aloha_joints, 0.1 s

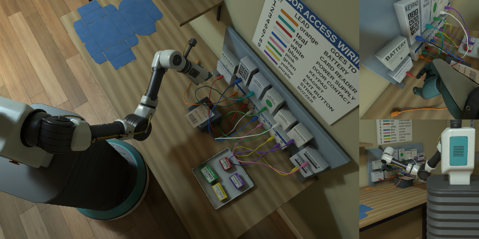R joints 28 28 85 -11 -93 119, 530 -537 144, 60 -11 -79, -42 -89 -19, 12, tips 13 28 125, 18 66 125, 6 44 74, -10 41 66, -22 40 59. Torso joints 387. Base. Camera -108 -664 1216, 33 15 -93, 29 -95 -5
[0.497, 0.490, 1.480, -0.193, -1.629, 2.080, 0.12, 0.013, 0.028, 0.125, 0.018, 0.066, 0.125, 0.006, 0.044, 0.074, -0.010, 0.041, 0.066, -0.022, 0.040, 0.059, 0.387, 0.000, 0.000, 0.000]

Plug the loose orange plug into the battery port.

[0.454, 0.409, 1.442, -0.261, -1.435, 1.929, 0.11, 0.014, 0.028, 0.124, 0.016, 0.065, 0.125, 0.007, 0.044, 0.074, -0.010, 0.041, 0.065, -0.022, 0.040, 0.058, 0.387, 0.000, 0.000, 0.000]
